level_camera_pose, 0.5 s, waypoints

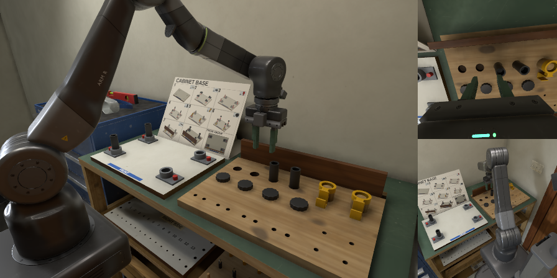R 155 316 709, -1 100 0, 79 1 -62, 43. Base. Camera 443, -1 37 93, 100 4 0
R539579427499600500579501438043 B500500500

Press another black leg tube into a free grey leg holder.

R546582421500600500579500439043
